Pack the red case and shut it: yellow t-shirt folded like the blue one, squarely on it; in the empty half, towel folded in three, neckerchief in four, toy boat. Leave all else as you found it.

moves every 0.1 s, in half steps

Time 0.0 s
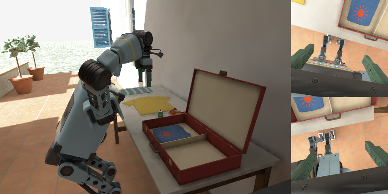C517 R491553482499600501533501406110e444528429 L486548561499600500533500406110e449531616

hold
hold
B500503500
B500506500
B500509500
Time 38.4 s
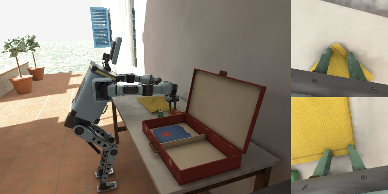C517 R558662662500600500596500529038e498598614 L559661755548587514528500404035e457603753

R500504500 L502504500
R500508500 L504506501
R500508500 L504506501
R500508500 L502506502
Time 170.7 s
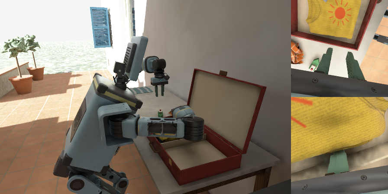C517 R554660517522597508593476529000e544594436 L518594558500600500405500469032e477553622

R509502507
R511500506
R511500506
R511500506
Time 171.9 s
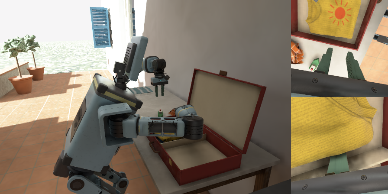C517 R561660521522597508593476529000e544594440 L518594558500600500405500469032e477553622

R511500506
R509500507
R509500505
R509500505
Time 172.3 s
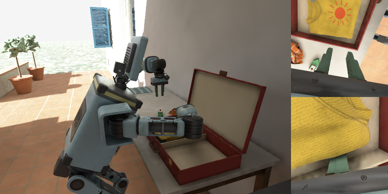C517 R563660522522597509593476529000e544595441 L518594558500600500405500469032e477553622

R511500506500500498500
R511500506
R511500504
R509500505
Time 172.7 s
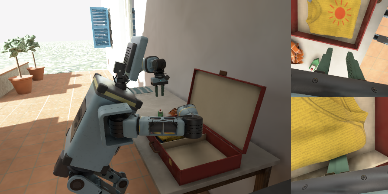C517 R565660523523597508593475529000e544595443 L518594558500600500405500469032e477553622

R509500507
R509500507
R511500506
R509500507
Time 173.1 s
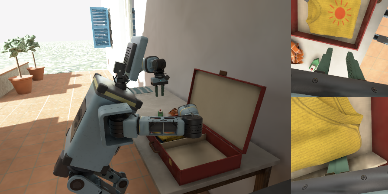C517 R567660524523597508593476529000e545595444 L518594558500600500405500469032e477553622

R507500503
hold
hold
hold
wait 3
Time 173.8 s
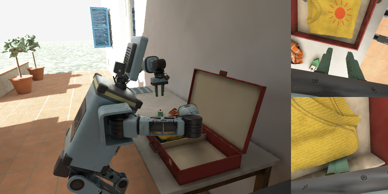C517 R568660525523597508593475529000e545595445 L518594558500600500405500469032e477553622

R500478498e500480498
R499456494
R497444492
R492444491498500502510
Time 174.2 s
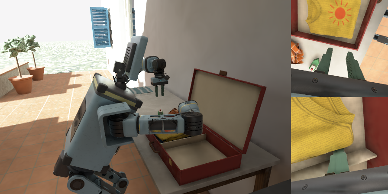C517 R567653524523597508592475529000e544590443 L517594558500600500405500469032e477552622

R489436492500500500507
R482434491500500500508
R478430491 L500500500
R476426492500500500504e494458491
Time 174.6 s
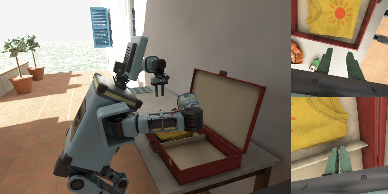C517 R564638522523597508592476529006e544584441 L518594558500600500405500469032e477552622

R474424490e492454489 Le500498498
R471424486500500502505e490456489
R467428481497500509500
R464428477496500513506
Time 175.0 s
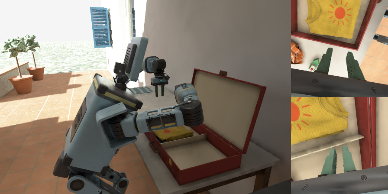C517 R559624519522597508593476529015e542575438 L518594558500600500405500469032e477553622

R462430476494500515500
R459436474494502515504
R461440472494502513500
R461442474496500513504
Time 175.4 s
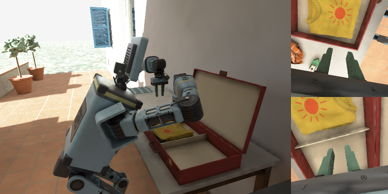C517 R549608513511599504595488530025e540569435 L518594558500600500405500469032e477553622

R466446475496500513500e488468490
R468452479496500513503
R471454480496500511500
R475462482496500511500
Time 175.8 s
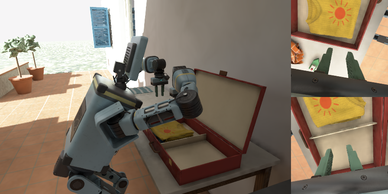C517 R542597508503600501595497530032e538563433 L518594558500600500405500469032e477552622

R484474488
hold
hold
hold
hold
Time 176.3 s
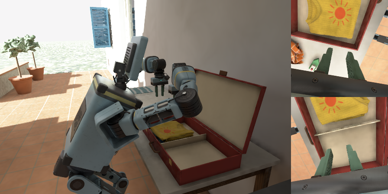C517 R540594507500600500595500530032e537562433 L518594558500600500405500469032e477552622

hold
B500501500
B500502500
B500503500
B500504500
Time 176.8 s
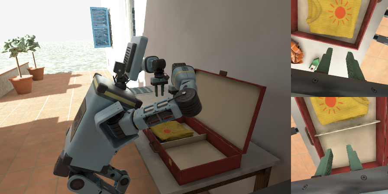C517 R540594507500600500595500530032e537562434 L517594559500600500405500469032e477552622

B500506500
B499507500
R500500502 B499508500
B499509500
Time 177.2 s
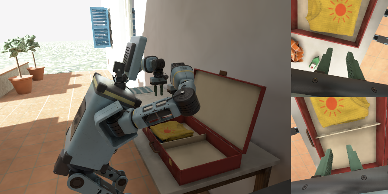C517 R539594510500600500595500530032e536562436 L516594562500600500405500469032e476552625

B500511500
B500512500
B499513500
B499515500
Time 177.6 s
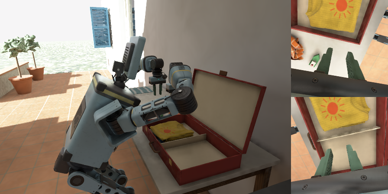C517 R537594515500600500595500530032e534562441 L514594567500600500405500469032e474552630

B499516500
B499517500
B499518500
B499519500
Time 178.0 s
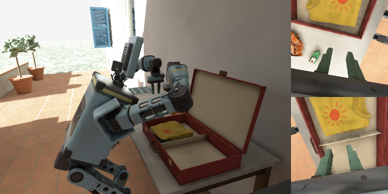C517 R535594522500600500595500530032e532562448 L512594574500600500405500469032e472552636

B499520501
B499522501
B499523500
B499524500
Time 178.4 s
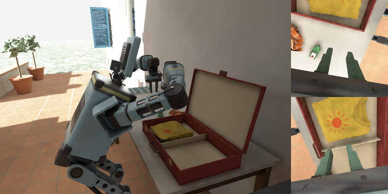C517 R531594532500600500595500530032e529562457 L509594583500600500405500469032e468552645

B499525500
B499526500
B498527500
B498527500
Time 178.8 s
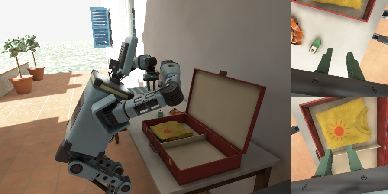C517 R528594542500600500595500530032e525562467 L505594593500600500405500469032e465552656

B498529500
B499530500
B499531500
B499531500
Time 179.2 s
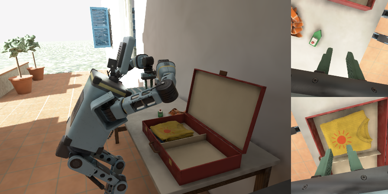C517 R523594554500600500595500530032e520562479 L500594606500600500405500469032e460552668

B498532501
B498533501
B498534500
B498535500
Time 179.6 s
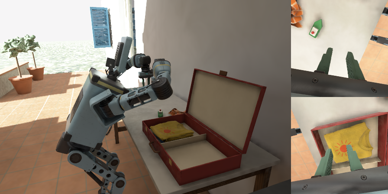C517 R518594568500600500595500530032e516562493 L495594619500600500405500469032e455552681

B498535500
B498536500
B498537500
B498537500
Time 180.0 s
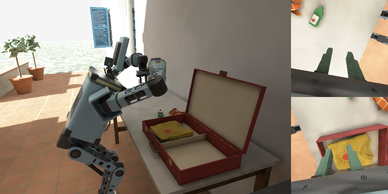C517 R513594583500600500595500530032e510562507 L490594634500600500405500469032e450552695

B498538500
B498539501
B498539501
B498539500
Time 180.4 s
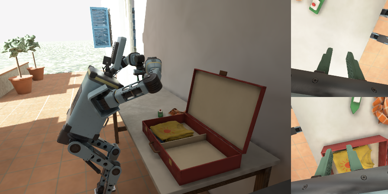C517 R507594598500600500595500531032e505562523 L484594650500600500405500469032e444552711

B498540500
B498540500
B498541500
B498541500
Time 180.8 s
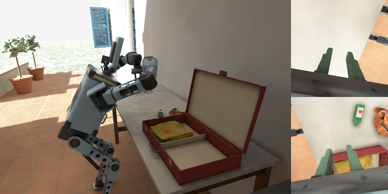C517 R501594615500600500595500531032e499562539 L478594666500600500405500469032e438552727

B498542501
B498542501
B498542500
B498541500
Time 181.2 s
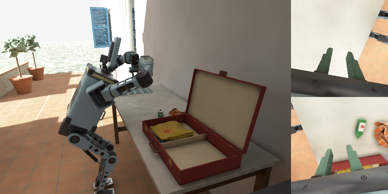C517 R495594632500600500595500531032e493562556 L472594683500600500405500469032e432552744

B497542500
B497542500
B498542500
B498542500
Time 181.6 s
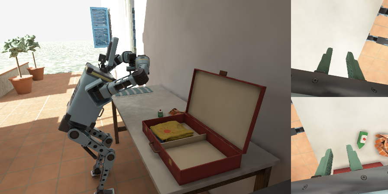C517 R488594649500600500595500531032e486562573 L465594700500600500405500469032e425552761

B498543501
B498542501
B498542500
B498542500
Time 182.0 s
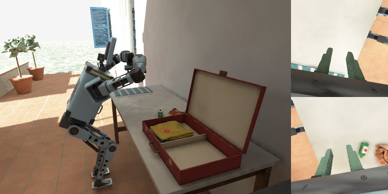C517 R483594664500600500595500531032e480562590 L460594715500600500405500469032e419552778

B498542500
B498541500
B497541500
B497541500
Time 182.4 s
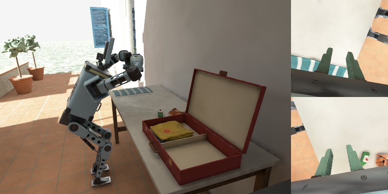C517 R476594683500600500595500531032e474562607 L453594734500600500405500469032e413552795

B498540501
B498540501
B498540500
B498539500
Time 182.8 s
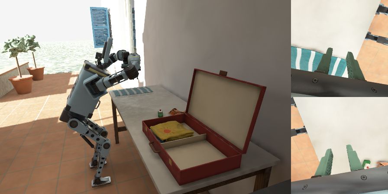C517 R470594699500600500595500531032e468562624 L447594750500600500405500469032e406552811

B498538500
B498538500
B498538500
B498537500
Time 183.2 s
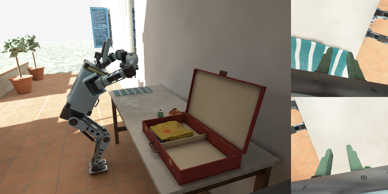C517 R464594714500600500595500531032e462562639 L441594765500600500405500469032e401552827

B498536501
B498536501
B498535500
B499534500
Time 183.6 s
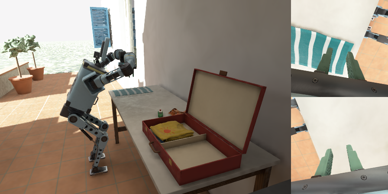C517 R459594729500600500595500531032e457562654 L435594780500600500405500468032e395552841

L500500500 B499533500
B498533500
B498532500
B498531500
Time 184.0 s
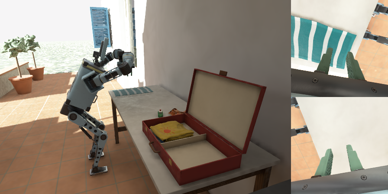C517 R454594742500600500595500531032e452562667 L430594793500600500405500468032e390552855

B498530500
B499529500
B499528501
B499527501
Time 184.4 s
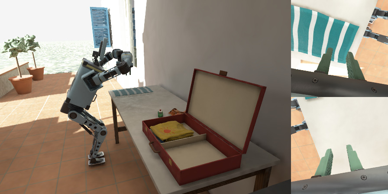C517 R450594754500600500595500531032e448562679 L426594805500600500405500468032e386552867

B498526500
B498525500
B499524500
B499523500
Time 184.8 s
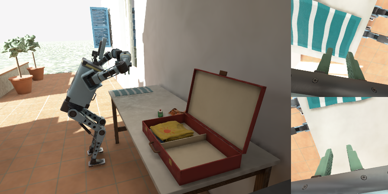C517 R446594764500600500595500531032e444562689 L422594815500600500405500468032e382552877

B499522500
B499520500
B499519500
B499519500
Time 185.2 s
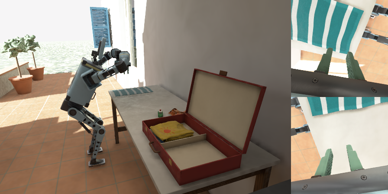C517 R443594772500600500595500531032e441562697 L419594823500600500405500468032e379552885

B499518500
B499516500
B499515500
B499514500
